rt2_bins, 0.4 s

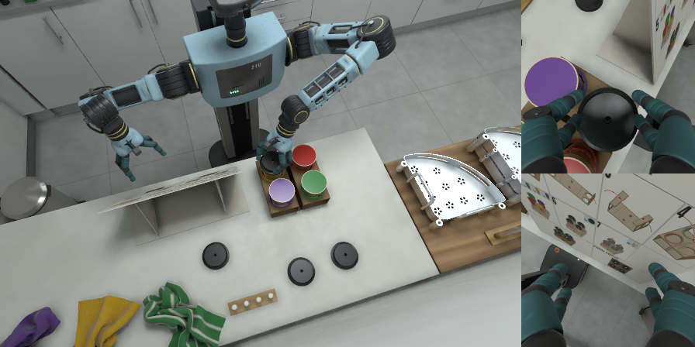R 286 -404 231, 25 12 -96, 42 -91 -1, 103, tips 19 -60 131, 19 60 132, -19 60 131, -19 -60 131. L 391 -19 140, 20 -43 -88, -91 -42 0, 60, tips 19 38 131, 19 -38 131, -19 -43 131, -19 42 131. Base. Camera 823 -209 1087, -39 14 -91, 36 93 -2

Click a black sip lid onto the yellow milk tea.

0 128 128 128 128 128 128 18 128 128 128 128 128 128 128 128 128 128 128 128 129 127 123 128 128 128 118 128 128 128 128 128 128 128 131 126 128 126 127 128 128 128
